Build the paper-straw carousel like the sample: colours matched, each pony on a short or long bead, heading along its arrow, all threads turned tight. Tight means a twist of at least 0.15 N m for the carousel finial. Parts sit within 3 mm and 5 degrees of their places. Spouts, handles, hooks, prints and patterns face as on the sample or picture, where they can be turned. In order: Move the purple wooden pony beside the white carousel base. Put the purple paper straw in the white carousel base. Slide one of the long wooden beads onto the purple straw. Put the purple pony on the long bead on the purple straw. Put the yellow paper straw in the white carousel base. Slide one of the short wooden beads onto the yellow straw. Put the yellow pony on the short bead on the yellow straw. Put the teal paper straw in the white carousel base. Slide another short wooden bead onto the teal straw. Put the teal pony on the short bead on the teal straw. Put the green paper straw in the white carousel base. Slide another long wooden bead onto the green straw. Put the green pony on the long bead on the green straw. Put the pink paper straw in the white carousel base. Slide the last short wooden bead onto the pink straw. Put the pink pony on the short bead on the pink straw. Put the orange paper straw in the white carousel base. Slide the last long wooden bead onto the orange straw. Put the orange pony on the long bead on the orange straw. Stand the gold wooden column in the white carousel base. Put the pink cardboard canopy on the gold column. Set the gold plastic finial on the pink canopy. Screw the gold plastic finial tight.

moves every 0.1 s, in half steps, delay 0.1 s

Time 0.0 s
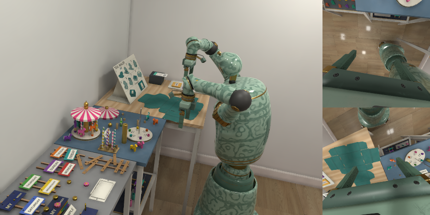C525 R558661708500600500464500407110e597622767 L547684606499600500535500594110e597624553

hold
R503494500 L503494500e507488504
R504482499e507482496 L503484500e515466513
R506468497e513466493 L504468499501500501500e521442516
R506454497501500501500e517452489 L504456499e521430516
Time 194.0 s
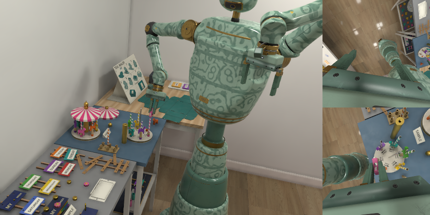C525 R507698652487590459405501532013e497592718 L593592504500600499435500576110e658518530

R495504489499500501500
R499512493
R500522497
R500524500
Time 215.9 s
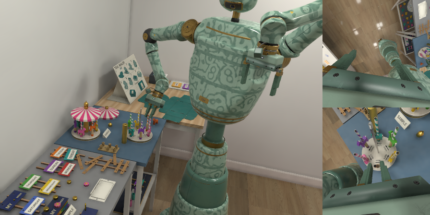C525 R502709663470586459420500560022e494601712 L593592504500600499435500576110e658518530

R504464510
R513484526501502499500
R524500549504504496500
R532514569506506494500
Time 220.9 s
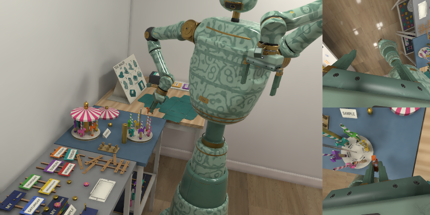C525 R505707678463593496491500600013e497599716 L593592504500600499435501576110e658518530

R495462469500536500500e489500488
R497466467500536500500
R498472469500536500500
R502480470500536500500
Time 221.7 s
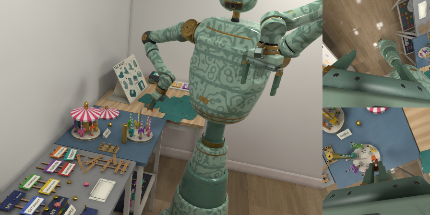C525 R505696665467593516544500590013e493604709 L593592504500600499435500576110e658518530

R512500469500536500500
R514502471501536501500
R515504472501534501500
R513504476500528500500
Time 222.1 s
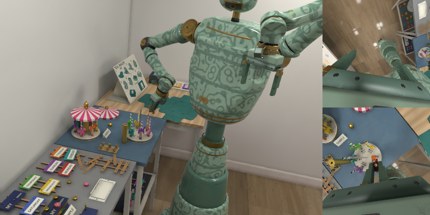C525 R508697659472593525566500575013e492612703 L593592504500600499435500576110e658518530

R510504482500520500500
R506506492500512500500
hold
R501502501
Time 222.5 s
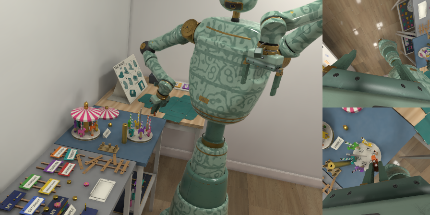C525 R509698656475593528575500566013e492617698 L593592504500600499435500576110e658518530

hold
R500500500
hold
R499500501
R488500514
R477500528
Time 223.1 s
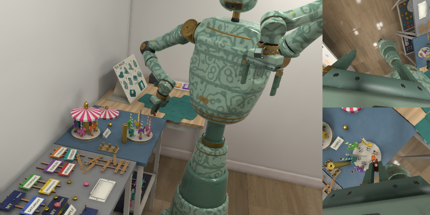C525 R509698656475593528575500566013e492617699 L593592504500600499435500576110e658518530

R471500533
R472502532
R481502524
R488502514
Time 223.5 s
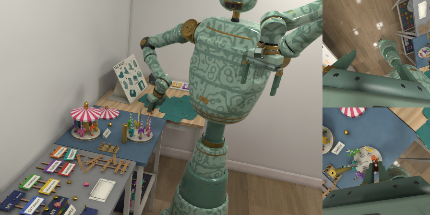C525 R504698662475593528575500566013e492611703 L593592504500600499435500576110e658518530

R496512507
R500524503
R501524499
R501518499
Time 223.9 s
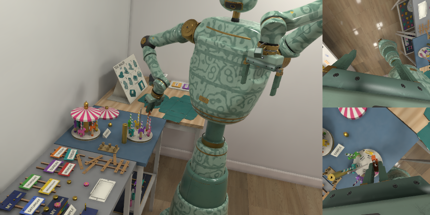C525 R503701664475593528575500566013e492611704 L593592504500600499435500576110e658518530

R500514500
R500510500
R500504500
hold
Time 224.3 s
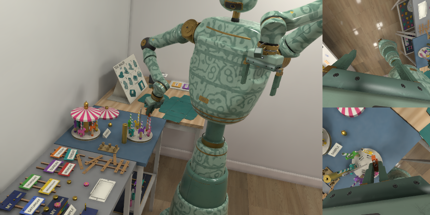C525 R503705664475593528575500566013e493613703 L593592504500600499435500576110e658518530

hold
R501518499e496506490
R501536499
R501552499
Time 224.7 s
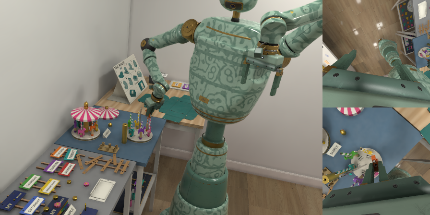C525 R503707664475593528575500566013e493613702 L593592504500600499435501576110e658518530

R503558500
R501550501
R500536500
R500520500
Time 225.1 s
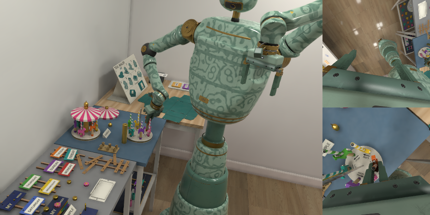C525 R503718664475593528575500566013e494619698 L593592504500600499435500576110e658518530

R501510499
hold
hold
R499500501500500500510
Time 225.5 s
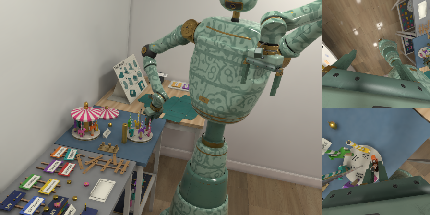C525 R503720663475593528575500566013e495621697 L593592504500600499435500576110e658518530

R499500501500500500507
hold
hold
R500498500
R500486500
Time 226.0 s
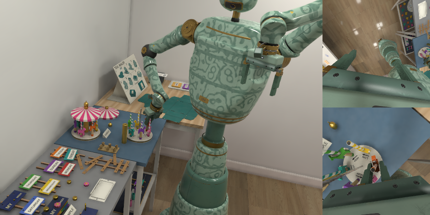C525 R503720664475593528575500566020e495621697 L593592504500600499435500576110e658518530

R500468500
R501442501
R503422500
R500408500
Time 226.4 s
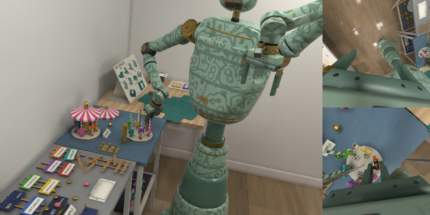C525 R503714664475593528575500566020e494617700 L593592504500600499435500576110e658518530

R499402499500502500523
R494408494499506499500
R486424485499510499500
R474450472500518497500
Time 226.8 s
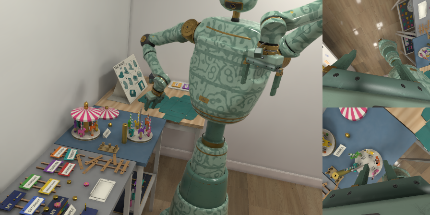C525 R502694663476593528576500565043e492607706 L593592504500600499435500576110e658518530

R463472458499528499500
R455488449496534498500
R452498446494536497500
R451504445494538497500
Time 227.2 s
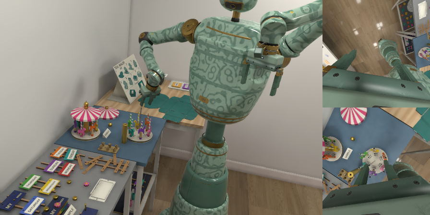C525 R495687655482594530586500550043e488605703 L593592504500600499435500576110e658518530

R452508444494538497500
R453518445496536498500e481516451
R451526445494536500500
R451534445494536500500
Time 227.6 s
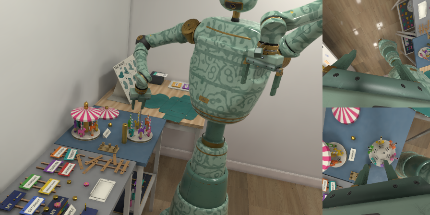C525 R485689644493595530597499525043e485609693 L593592504500600499435501576110e658518530

R453540445494536500500
R457544449494532500500
R462542457494528500500
R472536471496520501500
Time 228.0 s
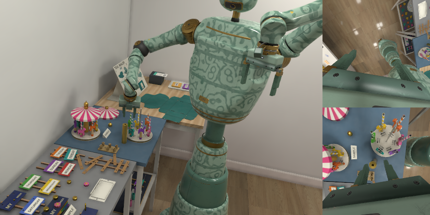C525 R475698632501596528600499499043e483615682 L593592504500600499435501576110e658518530

R485528484497510503500
R494520494
R499510499499500501500
R500504500
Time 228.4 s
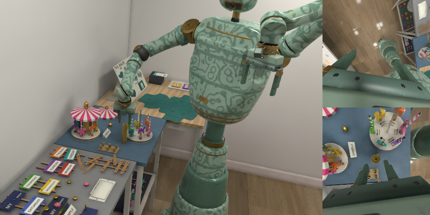C525 R471704628503596526599500490043e484618676 L593592504500600499435500576110e658518530

hold
R501500501
hold
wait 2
R502516514
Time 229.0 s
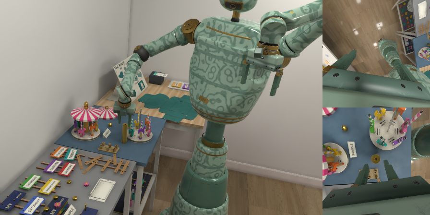C525 R471704628503597526599500490043e484619676 L593592504500600499435500576110e658518530

R504530524
R502536523
R501534513
R501526504
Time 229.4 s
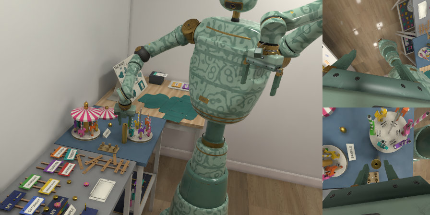C525 R472710631503597526599500490043e486620678 L593592504500600499435500576110e658518530

R500514500
R500506500
hold
hold
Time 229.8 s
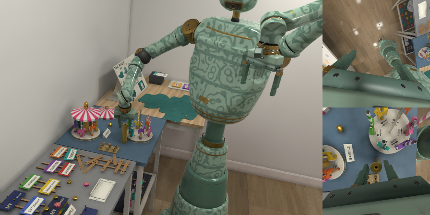C525 R472713632503597526599500490043e487622677 L593592504500600499435500576110e658518530

R500498500500500500494
hold
R500500500500502500494
hold
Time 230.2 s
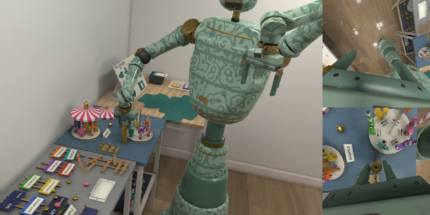C525 R472713632503597526599500490037e487622677 L593592504500600499435500576110e658518530

R503500500500500500494
hold
R500498500500500500494
hold
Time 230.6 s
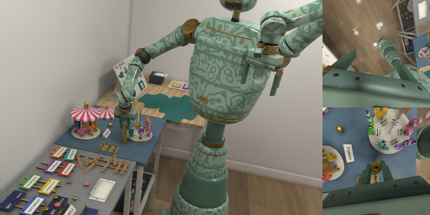C525 R472714632503597526599500489028e487622677 L593592504500600499435500576110e658518530

hold
hold
R500490500
R500476500
R499454501
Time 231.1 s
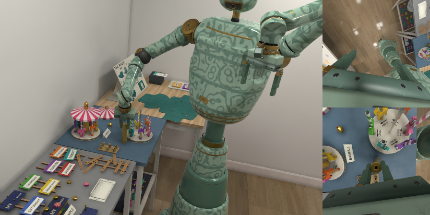C525 R472713632503597526599500489027e487622677 L593592504500600499435500576110e658518530

R499434501
R500418500
R503408500
R503402503
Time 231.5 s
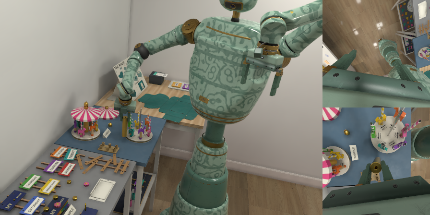C525 R472700632503597525599500489027e484616681 L593592504500600499435500576110e658518530

R507404507501502499500
R518408519501508499500
R532414531501512499500
R545422545501518499500
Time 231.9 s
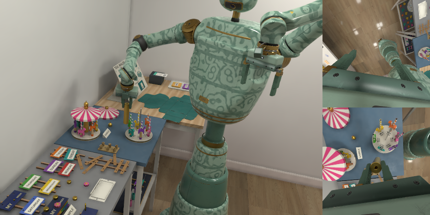C525 R473680633503597525599500487027e481606688 L593592504500600499435500576110e658518530

R554436554501522499500
R556450557501524499500
R554462554501522499500
R543476542501518499500
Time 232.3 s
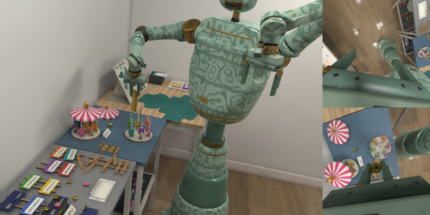C525 R483666644506597525596501473027e483595700 L593592504500600499435500576110e658518530

R530488529500512497500
hold
R504500504
hold
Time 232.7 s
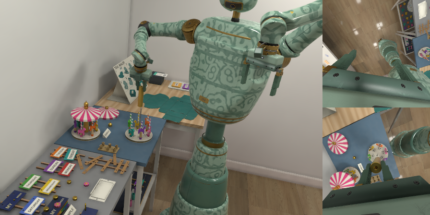C525 R490663650509597524593500464027e487591707 L593592504500600499435500576110e658518530

hold
R505502511
R509504521
R509506521
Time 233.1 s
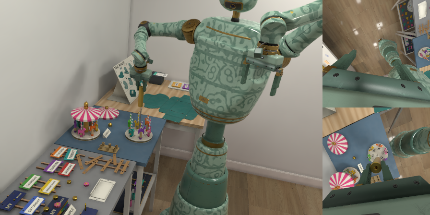C525 R490663651510597524593500464027e487590707 L593592504500600499435500576110e658518530

R504508513
R503510506
R501514501
R501514499
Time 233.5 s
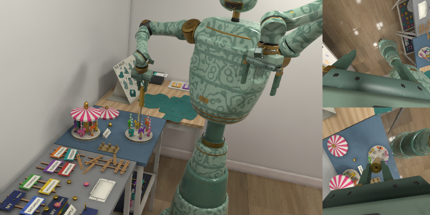C525 R491665654510596524593500464027e488589709 L593592504500600499435500576110e658518530

R500512500
hold
hold
hold
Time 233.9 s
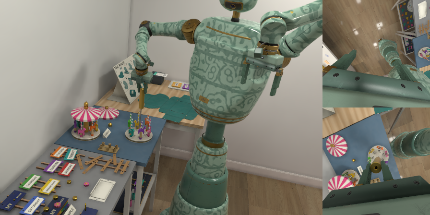C525 R491667654510596524593500464027e488590709 L593592504500600499435500576110e658518530

R501518499
R501540499
R500560500
R500574500
